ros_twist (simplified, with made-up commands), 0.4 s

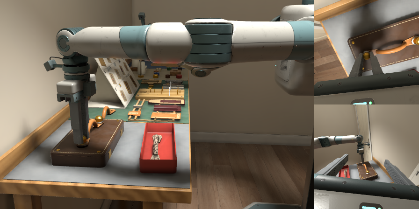R 711 -15 282, 24 97 -7, 93 -25 -26, 128. L 752 399 65, 0 0 -100, -13 -99 0, 23. Base. Camera 456 1162 398, 11 -95 -29, -99 -11 0

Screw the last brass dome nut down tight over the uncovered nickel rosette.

right_twist: {linear: {x: 0.000, y: 0.000, z: 0.000}, angular: {x: 0.00, y: 0.00, z: 0.00}}
right_gripper: {position: 0.128}
left_twist: {linear: {x: 0.000, y: -0.001, z: 0.000}, angular: {x: 0.00, y: 0.00, z: 1.78}}
left_gripper: {position: 0.034}
cmd_vel: {linear: {x: 0.000, y: 0.000}, angular: {z: 0.000}}
